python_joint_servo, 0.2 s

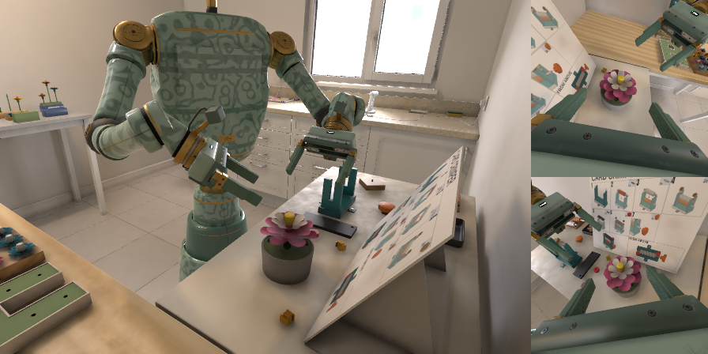R joints 42 22 -23 82 -130 84 -72, 581 -113 1049, 32 77 -56, 92 -38 0, 90. L joints 41 22 -35 92 -137 72 -47, 560 49 1041, 40 -71 -58, -87 -49 0, 110. Torso joints 422. Base. Camera 1053 -338 1281, -82 44 -38, 46 89 2
right.servo_j([0.733, 0.384, -0.405, 1.423, -2.268, 1.470, -1.262])
right.gripper.move(0.090)
left.servo_j([0.715, 0.386, -0.612, 1.605, -2.392, 1.249, -0.818])
left.gripper.move(0.110)
torso.move(0.422)
base.move(0.000, 0.000, 0.000)

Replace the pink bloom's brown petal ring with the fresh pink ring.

right.servo_j([0.724, 0.424, -0.374, 1.464, -2.254, 1.520, -1.276])
right.gripper.move(0.110)
left.servo_j([0.716, 0.386, -0.612, 1.606, -2.392, 1.249, -0.817])
